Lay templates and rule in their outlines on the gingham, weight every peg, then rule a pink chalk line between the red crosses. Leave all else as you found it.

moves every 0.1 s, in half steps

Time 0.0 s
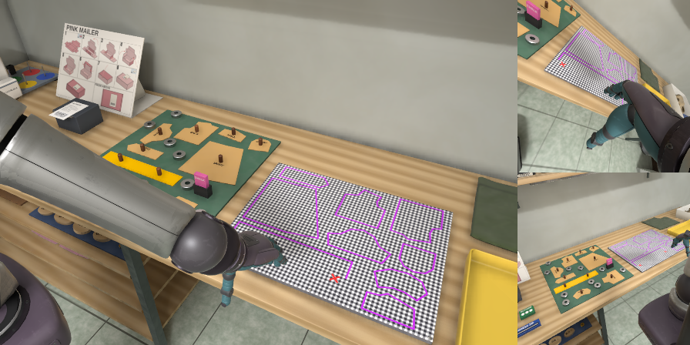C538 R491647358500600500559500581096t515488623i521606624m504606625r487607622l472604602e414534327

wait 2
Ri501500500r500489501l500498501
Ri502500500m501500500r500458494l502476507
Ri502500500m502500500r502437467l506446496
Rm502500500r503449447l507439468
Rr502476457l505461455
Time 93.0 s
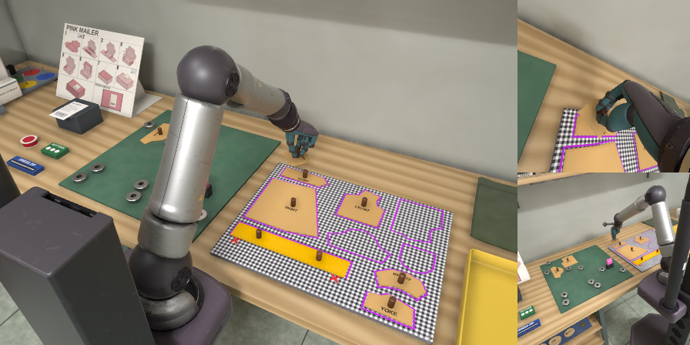C538 R528667484499600500579501562004t514536624i524554626m506557625r490542556l478542551e477568397

R585498384499588498500
R585498384499590498500
R584498382499590498500e487500509
R583498385499590498500
R583498385497588499500
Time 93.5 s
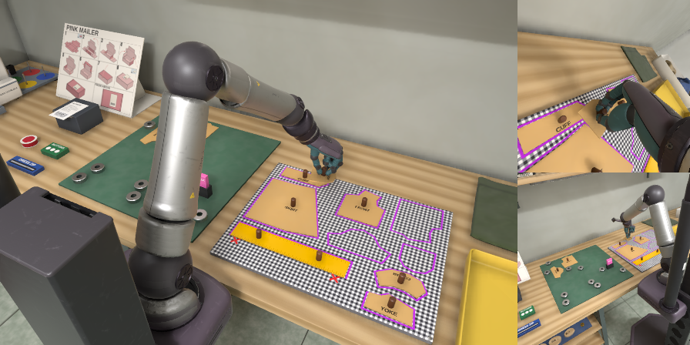C538 R544667461499600501600501505004t514536624i524554626m506557625r490542556l478542551e471566398

R583500385497588499500
R583500385497588499500
R582500383499588498500
R581500384500588500500
R582500383500588500500
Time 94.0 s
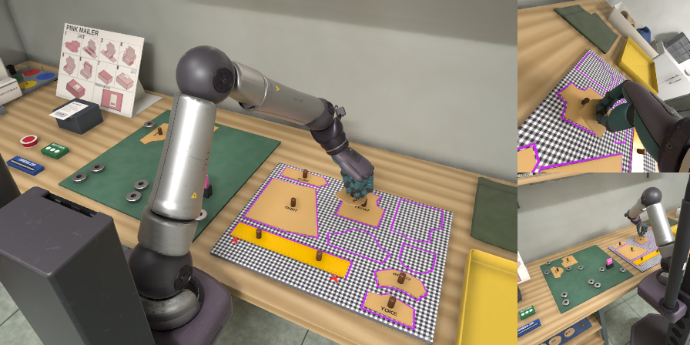C538 R561667438500600501585500448004t514536624i524554626m506557625r490542556l478542551e475569402

R583500385498588501500
R583500385498588501500e571542521
R582498386498588501500e580548516
R581498384500588500500e588554510
R581500384500588500500e592562505
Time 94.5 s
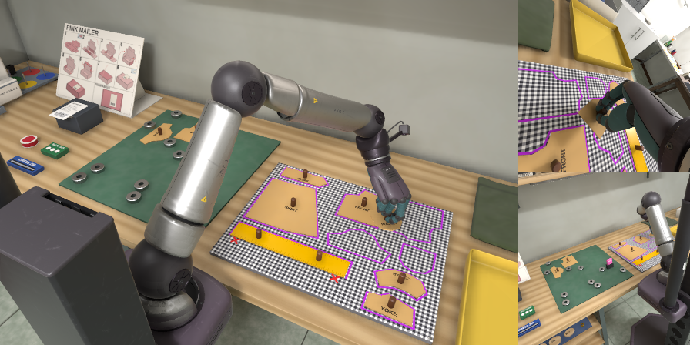C538 R577667416500600500540500408004t514536624i524554626m506557625r490542556l478542551e488578406

R579502389500586500500e598568500
R571508400500576500500i499493497r499501500
R559518417500564500500
R539532440500544500500
R524540463500528500500
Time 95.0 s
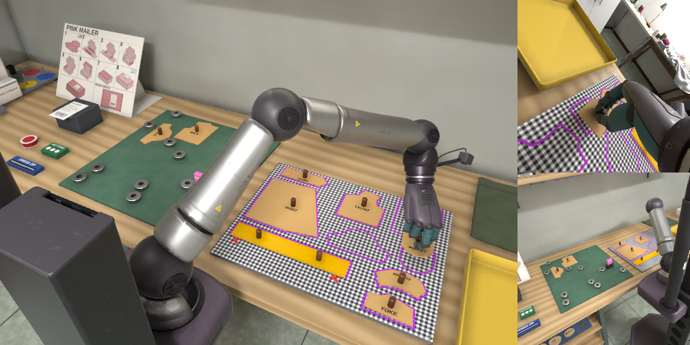C538 R590670399500600500496500400004t515536624i525553625m506557625r490543556l478542551e506590405

R511536481
R504528491
hold
hold
hold
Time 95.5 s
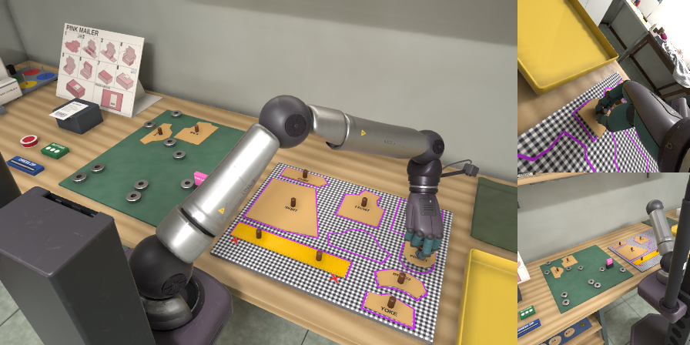C538 R591675397500600500492500400004t515536624i525553625m506557625r490543556l478542551e509594405

hold
Ri498495498m499492496
hold
R496498500
hold
hold
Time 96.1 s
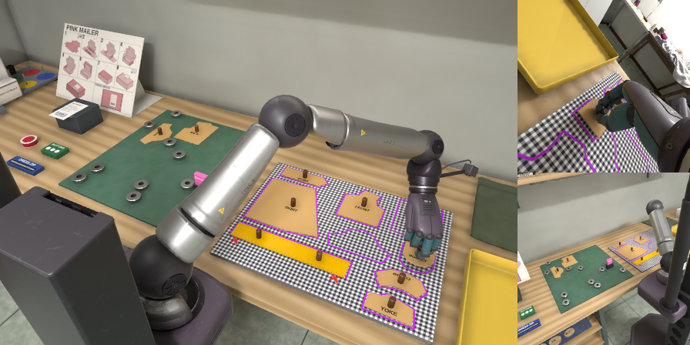C538 R590675397500600500492500400004t515536624i524554625m506557625r490543556l478542551e509594405

hold
hold
R497502499
R498506501500498500500
R498518501
R498526501500496500500
